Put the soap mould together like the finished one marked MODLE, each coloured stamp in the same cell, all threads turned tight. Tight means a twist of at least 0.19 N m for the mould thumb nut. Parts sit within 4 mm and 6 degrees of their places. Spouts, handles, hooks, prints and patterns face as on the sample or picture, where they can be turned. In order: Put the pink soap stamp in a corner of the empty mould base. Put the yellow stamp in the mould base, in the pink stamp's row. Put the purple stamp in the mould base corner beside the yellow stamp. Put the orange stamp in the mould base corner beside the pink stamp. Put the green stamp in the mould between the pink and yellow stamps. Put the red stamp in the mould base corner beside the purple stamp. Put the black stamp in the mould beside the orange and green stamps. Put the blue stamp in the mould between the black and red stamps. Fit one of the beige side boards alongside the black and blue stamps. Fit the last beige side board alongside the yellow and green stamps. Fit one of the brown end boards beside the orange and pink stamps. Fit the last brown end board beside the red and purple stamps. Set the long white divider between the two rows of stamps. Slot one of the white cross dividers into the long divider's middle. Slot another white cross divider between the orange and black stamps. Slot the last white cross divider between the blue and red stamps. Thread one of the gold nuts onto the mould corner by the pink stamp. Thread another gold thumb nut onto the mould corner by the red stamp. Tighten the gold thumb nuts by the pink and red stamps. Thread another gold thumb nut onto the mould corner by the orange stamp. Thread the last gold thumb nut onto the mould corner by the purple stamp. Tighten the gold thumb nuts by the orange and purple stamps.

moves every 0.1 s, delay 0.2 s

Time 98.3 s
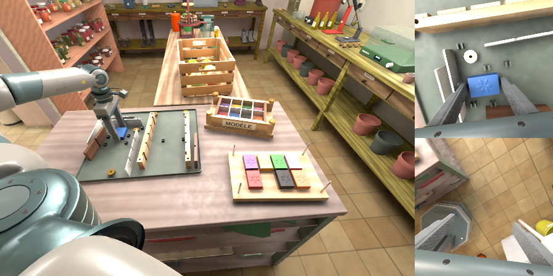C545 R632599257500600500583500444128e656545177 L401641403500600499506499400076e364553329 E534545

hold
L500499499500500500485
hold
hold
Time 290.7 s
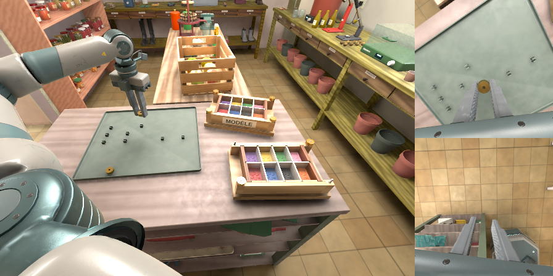C545 R674603323500600500490500401035e652543240 L440613397500600500596500473025e374551342 E534545

L567499469500489499500e533496529
L567498469500489499500e537495531
L567498468500489499500
L566498468500489500500
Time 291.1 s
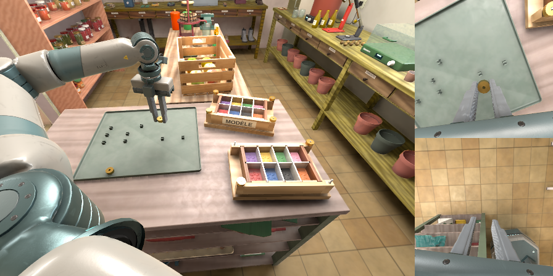C545 R674604323500600500490500401035e652544240 L459613389500600500599500484025e383550351 E534545

L566499468500488500500
L566499469500488500500
L567499469500488499500e558498531
L566499469499489499500e561497529
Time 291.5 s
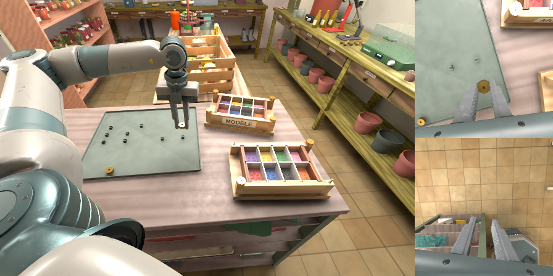C545 R674603323500600500490500401035e651543240 L484613378499600500600501499025e399550362 E534545

L566499468500489499500e562495526
L566499469500489499500
L566499469500489499500
L566498469500489499500
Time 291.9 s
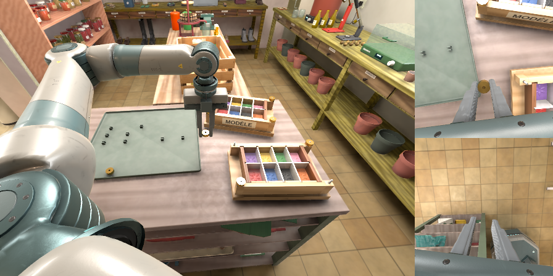C545 R674604323500600500490500401035e651543240 L506613368500600500599500511025e418548371 E534545

L566499469500489499500
L566499469500488500500
L566499469500488500500e575498505
L566499469500489499500e576497500
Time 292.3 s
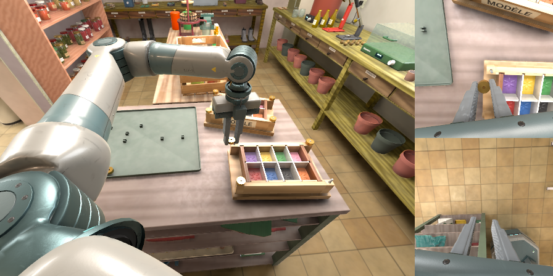C545 R674603323500600500490500401035e651543240 L525612359500600500597500523025e442548376 E534545

L566499469500489499500e574498496
L565499469500489499500e572498492
L565499469500489499500
L565499469500489499500
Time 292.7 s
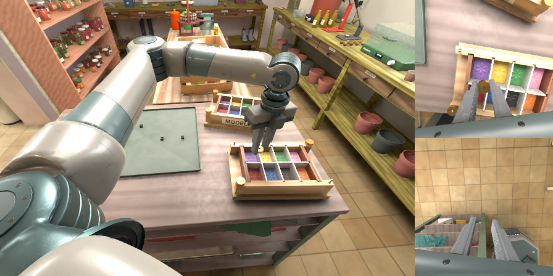C545 R674604323500600500490500401035e651543240 L550613348499600500593501537025e466547375 E534545

L566499470500489499500
L565499470500489499500
L564499470501489499500
L561499471501490499500
